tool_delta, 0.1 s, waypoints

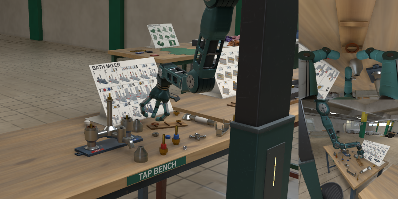R 19 566 1957, -31 94 -11, -12 -16 -98, 44, tips 0 -30 136, 26 15 136, -26 15 137. Base. Camera 1465, 0 24 97, 100 -1 0

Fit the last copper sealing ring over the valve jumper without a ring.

R520499511500502502501t500500500i500500500m500500500 B500500500
